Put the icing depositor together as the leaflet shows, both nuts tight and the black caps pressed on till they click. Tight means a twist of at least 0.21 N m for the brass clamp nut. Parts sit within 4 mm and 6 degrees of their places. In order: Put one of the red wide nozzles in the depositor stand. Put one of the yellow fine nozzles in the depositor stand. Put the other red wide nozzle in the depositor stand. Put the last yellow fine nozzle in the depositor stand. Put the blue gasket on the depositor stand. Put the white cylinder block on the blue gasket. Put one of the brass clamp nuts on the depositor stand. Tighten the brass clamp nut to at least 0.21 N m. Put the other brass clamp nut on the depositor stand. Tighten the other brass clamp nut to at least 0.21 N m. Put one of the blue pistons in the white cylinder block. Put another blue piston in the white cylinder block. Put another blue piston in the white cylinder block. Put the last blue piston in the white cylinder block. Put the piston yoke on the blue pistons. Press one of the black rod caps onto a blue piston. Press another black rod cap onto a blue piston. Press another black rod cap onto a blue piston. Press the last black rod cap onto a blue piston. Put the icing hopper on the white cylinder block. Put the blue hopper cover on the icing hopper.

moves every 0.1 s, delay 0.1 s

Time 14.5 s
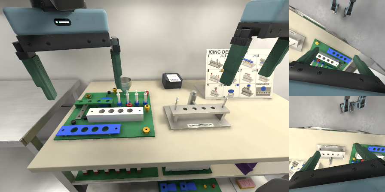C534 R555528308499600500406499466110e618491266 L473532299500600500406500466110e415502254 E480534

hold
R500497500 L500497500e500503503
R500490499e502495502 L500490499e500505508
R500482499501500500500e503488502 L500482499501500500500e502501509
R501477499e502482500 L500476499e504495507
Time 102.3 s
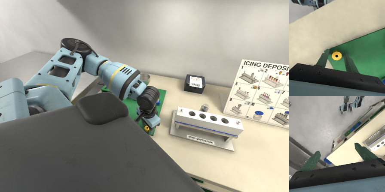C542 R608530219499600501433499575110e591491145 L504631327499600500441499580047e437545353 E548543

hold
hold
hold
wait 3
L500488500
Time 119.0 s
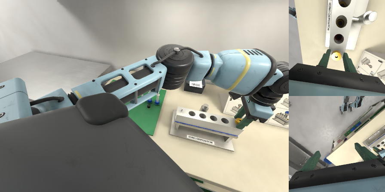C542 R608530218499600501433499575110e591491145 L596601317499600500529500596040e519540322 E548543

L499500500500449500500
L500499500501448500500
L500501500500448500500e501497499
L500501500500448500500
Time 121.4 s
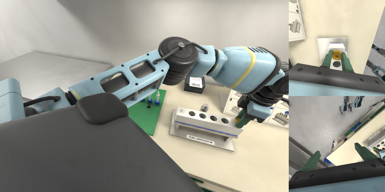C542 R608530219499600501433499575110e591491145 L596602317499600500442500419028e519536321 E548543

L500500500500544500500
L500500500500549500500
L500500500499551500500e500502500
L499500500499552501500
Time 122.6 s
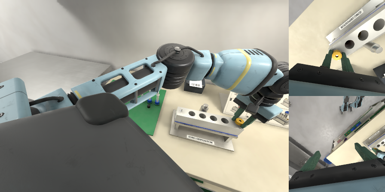C542 R608530218499600501433499575110e590491145 L596602317500600500471500596028e519540322 E548543

L498500501500552501500
L498500501500552501500e500501500
L498500501500552501500
L498501502500552501500
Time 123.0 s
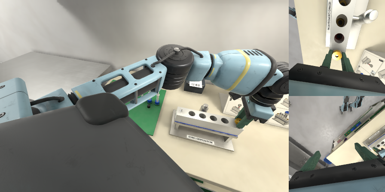C542 R608530219499600501433499575110e590491145 L596602317500600500548500588028e519541322 E548543

L498501502500552501500e500501500
L498501502500552501500
L499501502500552501500
L499501502500552501500
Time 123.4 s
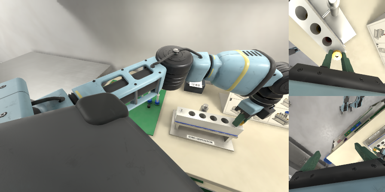C542 R608530218499600501433499575110e591491145 L596602317500600500599500516028e519542323 E548543

L499501502500551501500e500500499
L499501502500552501500
L499501502500552501500
L499501502500551501500e500501500
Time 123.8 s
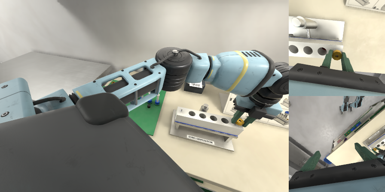C542 R608530219499600501433499575110e591491145 L596602317500600500586500449028e519542323 E548543

L499501502500552501500
L500501502500550501500
L500501502500539501500
L500501502500525500500e500498499
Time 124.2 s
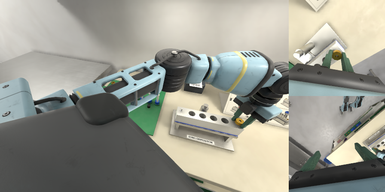C542 R608530218499600501433499575110e591491145 L596602317499600500528500404028e519543323 E548543

L500501502500513500500
hold
hold
hold
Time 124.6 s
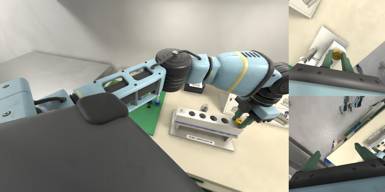C542 R608530219499600501433499575110e591491145 L596602317499600500511500401028e519543323 E548543

L500501502500500500514
L500501502500500500512
hold
hold
hold
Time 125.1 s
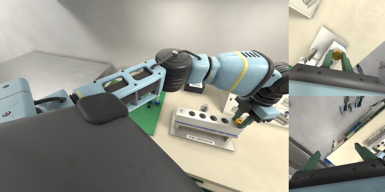C542 R608530219499600501433499575110e591491145 L596602317499600500510500401028e519543323 E548543

L500500501500499500500
L500499499500497500500
L500499499500483500500
L500500500500467500500
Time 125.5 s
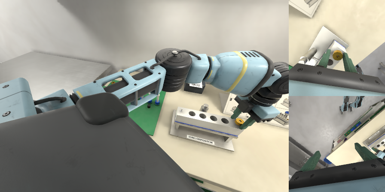C542 R608530219499600501433499575110e591491145 L596602318499600500522500402040e519543323 E548543

L500501500500457500500
L500501500501451500500e501497499
L500500500501448500500
L500499499500448500500
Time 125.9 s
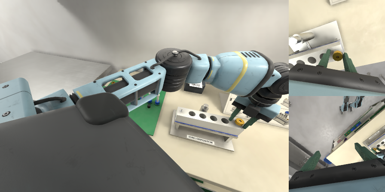C542 R608530219499600501433499575110e591491145 L596602318499600501575501434040e519543323 E548543

L500500500500448500500e500498500
L500500501500448500500
L500500500500448500500
L500500500500448500500e501497499
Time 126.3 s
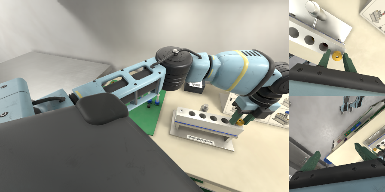C542 R608530218499600501433499575110e591491145 L595602318499600500600501507040e519542323 E548543

L500500499501448500500
L500500499501448500500
L500501500500448500500e501498499
L500500501500448500500
